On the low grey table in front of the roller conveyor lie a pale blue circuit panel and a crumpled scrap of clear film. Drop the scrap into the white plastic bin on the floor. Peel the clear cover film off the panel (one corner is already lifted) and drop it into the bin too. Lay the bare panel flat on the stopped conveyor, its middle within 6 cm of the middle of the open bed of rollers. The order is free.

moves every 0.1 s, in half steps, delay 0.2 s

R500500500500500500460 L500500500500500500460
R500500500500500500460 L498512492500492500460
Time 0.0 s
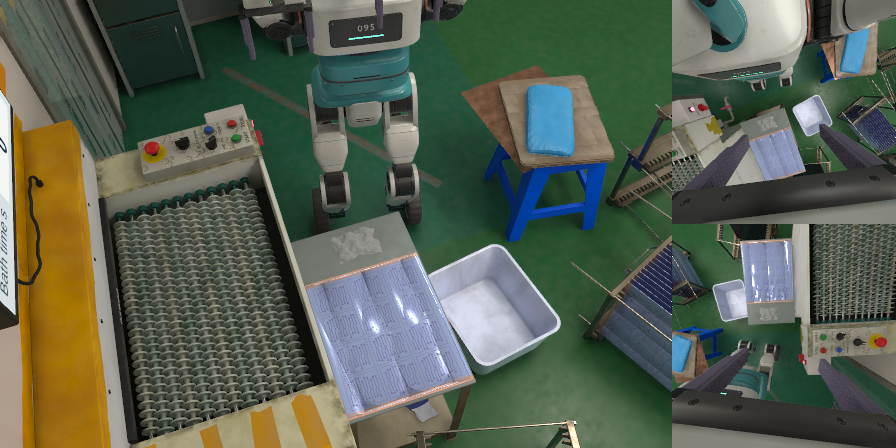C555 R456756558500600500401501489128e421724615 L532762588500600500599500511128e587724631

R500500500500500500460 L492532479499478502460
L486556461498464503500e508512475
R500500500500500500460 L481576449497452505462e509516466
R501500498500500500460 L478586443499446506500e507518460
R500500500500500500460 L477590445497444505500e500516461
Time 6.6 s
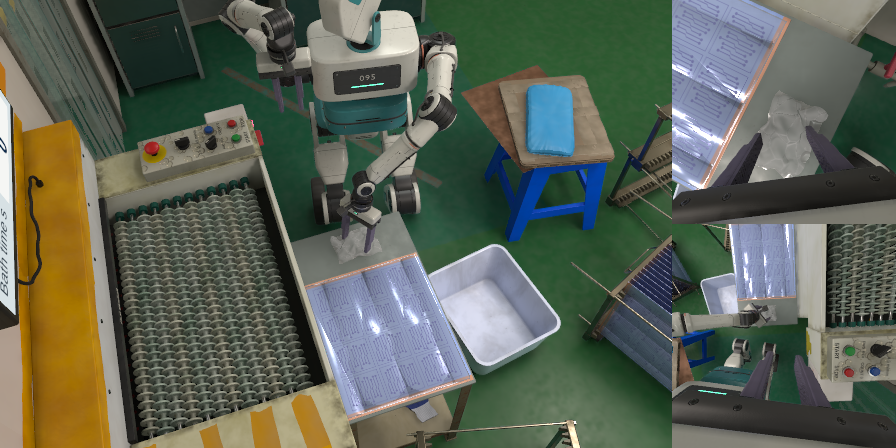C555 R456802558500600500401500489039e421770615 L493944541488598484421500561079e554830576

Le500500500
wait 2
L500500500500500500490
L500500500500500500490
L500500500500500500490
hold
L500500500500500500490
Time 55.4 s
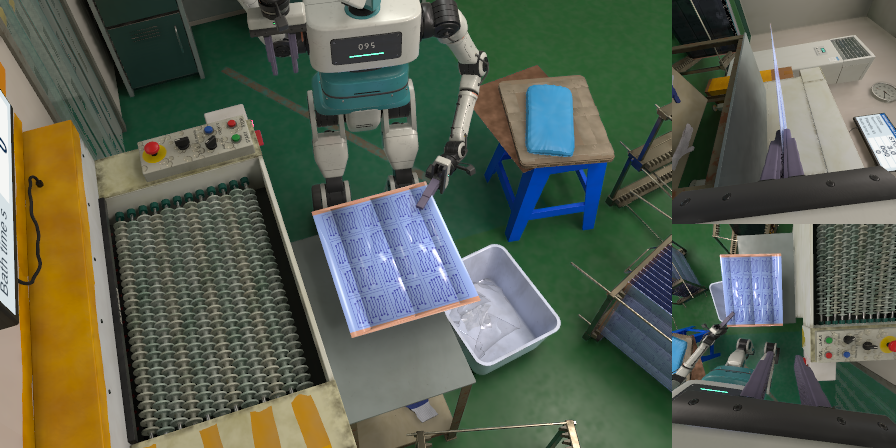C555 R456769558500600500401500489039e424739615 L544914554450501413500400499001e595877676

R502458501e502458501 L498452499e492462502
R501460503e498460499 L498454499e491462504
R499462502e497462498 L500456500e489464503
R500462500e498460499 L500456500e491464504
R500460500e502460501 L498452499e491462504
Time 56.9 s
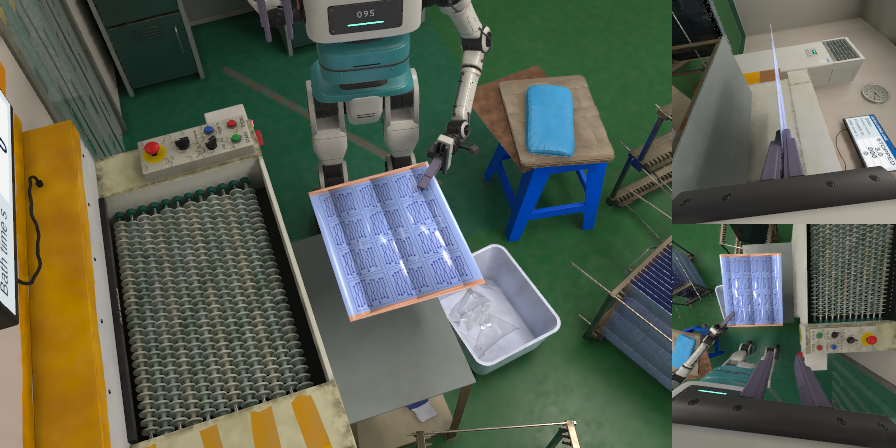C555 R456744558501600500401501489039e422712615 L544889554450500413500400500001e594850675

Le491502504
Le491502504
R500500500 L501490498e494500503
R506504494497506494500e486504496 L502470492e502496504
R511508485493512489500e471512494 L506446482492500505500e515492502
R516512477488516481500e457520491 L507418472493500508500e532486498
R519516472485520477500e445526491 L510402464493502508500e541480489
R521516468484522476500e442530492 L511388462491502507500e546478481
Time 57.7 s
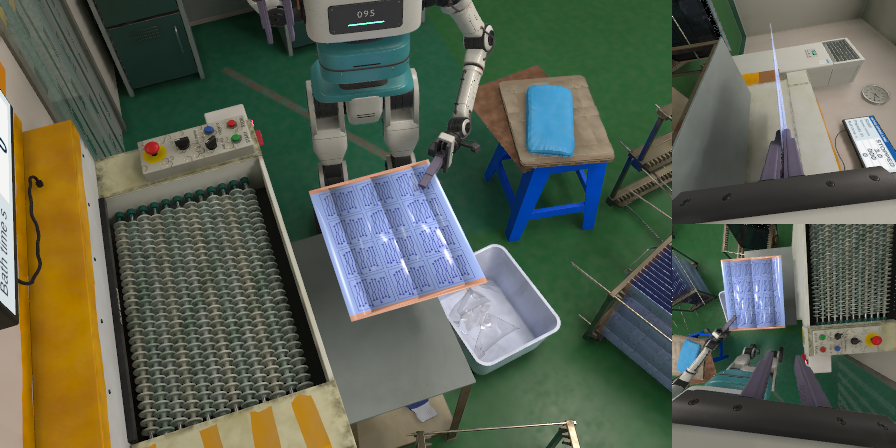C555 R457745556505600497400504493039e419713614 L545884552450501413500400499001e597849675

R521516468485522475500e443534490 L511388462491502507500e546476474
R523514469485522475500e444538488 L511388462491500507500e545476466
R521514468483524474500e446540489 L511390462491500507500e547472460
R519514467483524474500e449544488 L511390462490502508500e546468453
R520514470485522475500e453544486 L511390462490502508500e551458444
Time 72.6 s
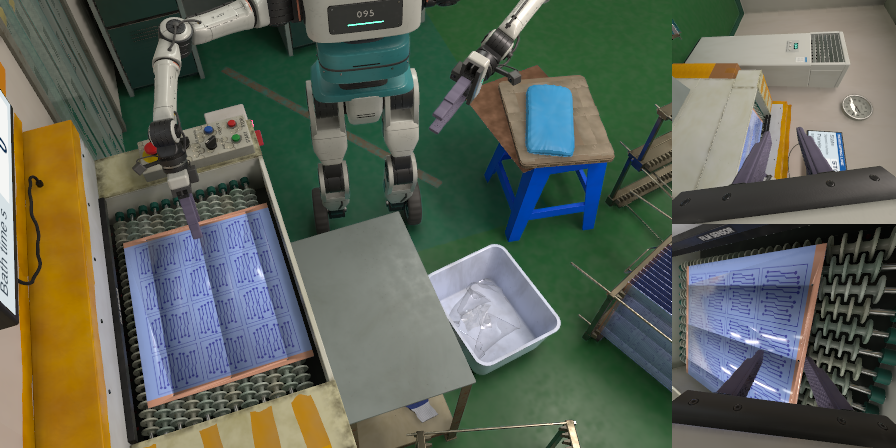C555 R394838488514588455473547584075e382769593 L543768508440512421506402480047e626748623

R492502521
R495500516
hold
hold
hold
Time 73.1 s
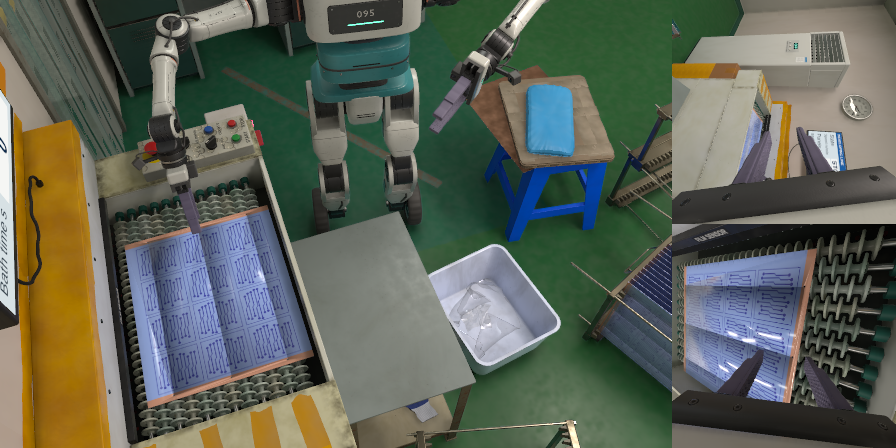C555 R392838492514588455473547584075e379770597 L543768508440512421506402480047e626748623

hold
hold
R501502498
R499506497
hold
hold
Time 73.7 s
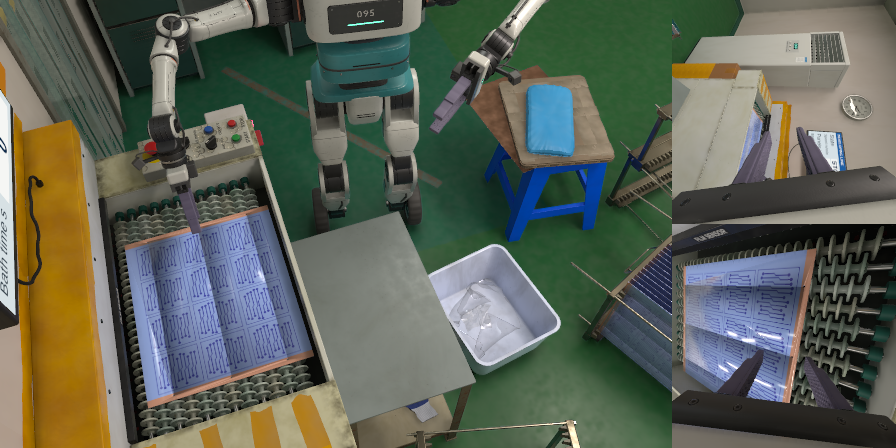C555 R392838492514588455473547584075e379770597 L543768508441512421506402480047e626748623

hold
R498488508
R497474517
R494460522
R492448521
R494432518
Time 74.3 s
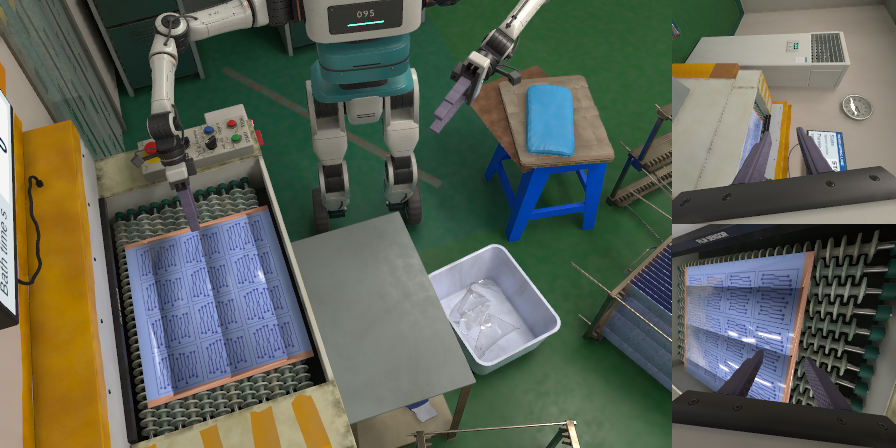C555 R392836494514588455473547584075e378769599 L543768508440512421506402480047e626748623

R495420516
R496416514
R496418514
R497430512
R497446510
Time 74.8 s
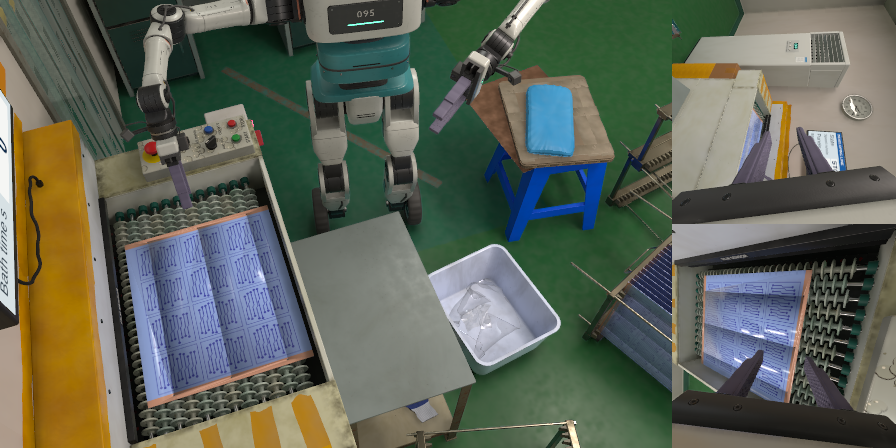C555 R390817499514588455473547584075e376766603 L543768508440512421506402480047e626748623

R497470505
hold
hold
hold
hold
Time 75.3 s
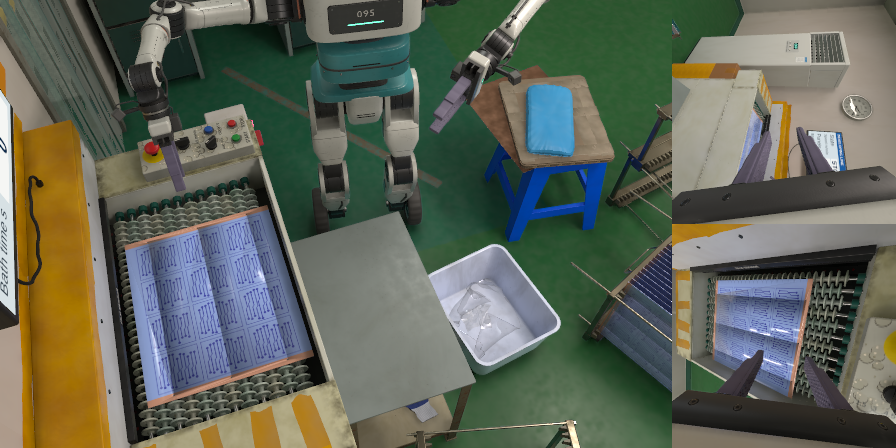C555 R390805501514588455473547584075e377763604 L543768508440512421506402480047e626748623

hold
hold
hold
hold
hold
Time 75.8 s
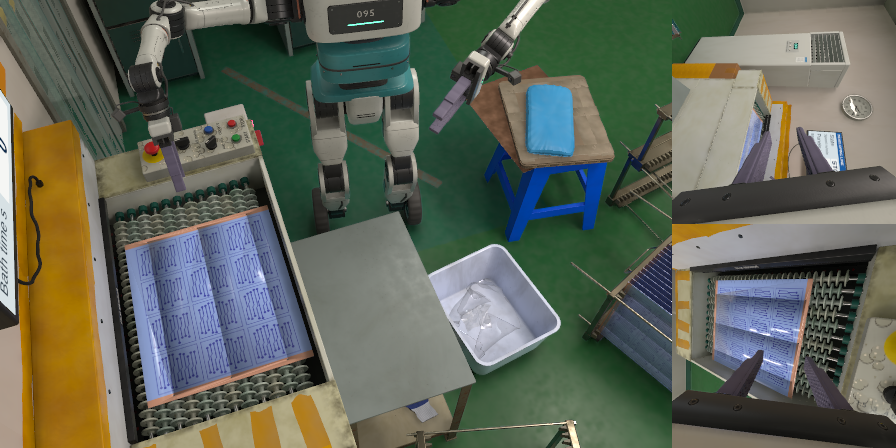C555 R390805501514588455473547584075e377763604 L543768508440512421506402480047e626748623

hold
hold
hold
hold
hold
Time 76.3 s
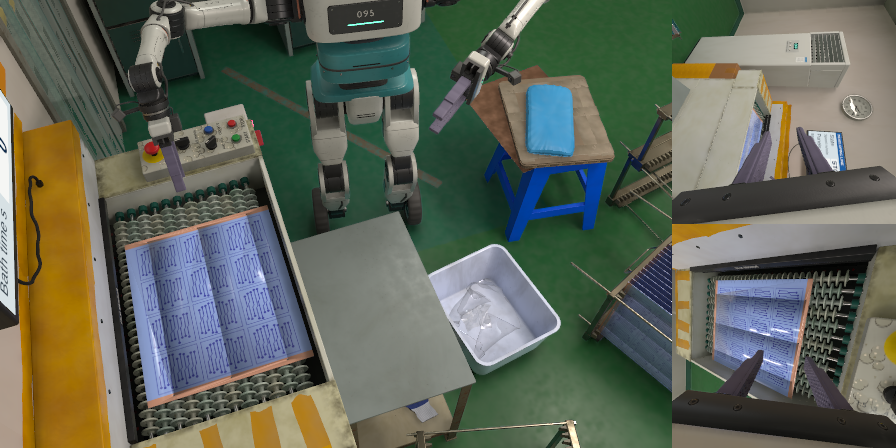C555 R390805501514588455473547584075e377763604 L543768508440512421506402480047e626748623

done
